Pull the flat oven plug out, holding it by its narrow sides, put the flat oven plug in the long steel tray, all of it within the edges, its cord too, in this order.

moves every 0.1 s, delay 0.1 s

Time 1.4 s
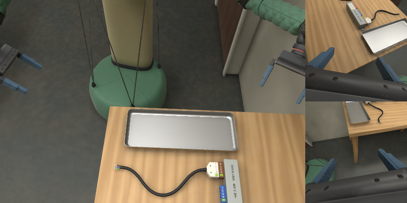C556 R398692396578560480488483402110e314716511 L598692379458568439421506561109e608704527

R500520501e501521498 L499520501e501521498
R499520501e501521498 L499519501e501520497
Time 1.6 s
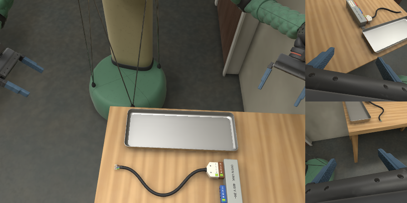C556 R399696396578560480488483402110e314720511 L598696379458568439421506561109e608708527

R499520501e501521498 L499519501e501520497
R499519501e501521497 L499518501e501520497
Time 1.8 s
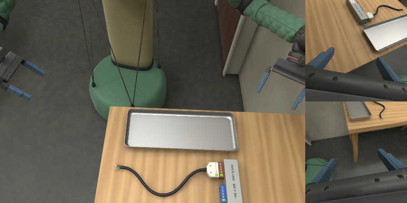C556 R398701396578560480488483402110e314724511 L598700379458568439421506561109e608712527

R499519501e501521497 L500518501e501520497
R499518501e501521497 L500517501e501520497
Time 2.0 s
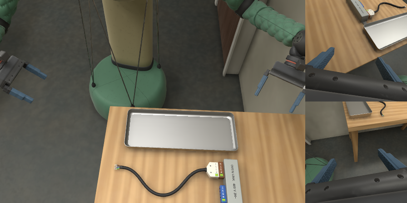C556 R398706396578560480488483402110e314729511 L598705379458568439421506561109e608717527

R500515501e501520496 L499514501e502519497
R500510502e501516495 L499510501e503515496
